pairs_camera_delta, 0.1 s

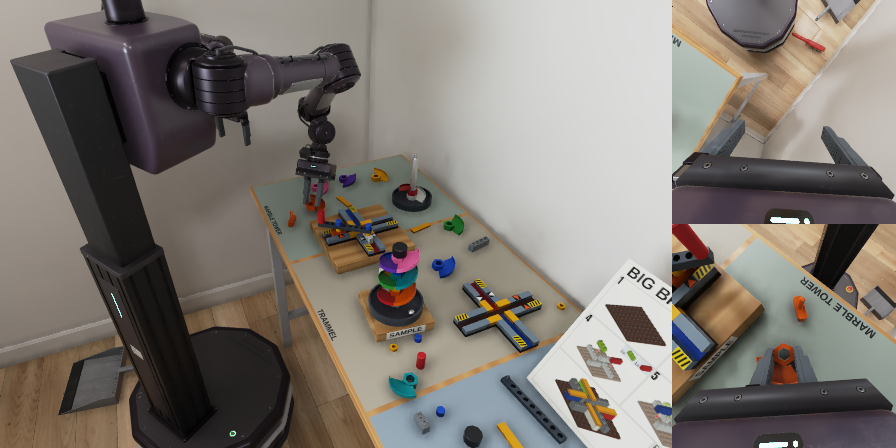R -73 -68 1378, -15 97 18, -93 -20 30, 28. L -341 -291 1531, 2 81 59, -81 -33 48, 110. Base. Camera 797, -2 -81 -59

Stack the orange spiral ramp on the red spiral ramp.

R: position x=+2 y=-25 z=-19 rotation rx=-0.1 ry=-0.8 rz=-0.6 grip=-5 | L: position x=+0 y=+0 z=+0 rotation rx=+0.1 ry=+0.0 rz=+0.0 | base forward=+0 left=+0 turn_left=+0.0
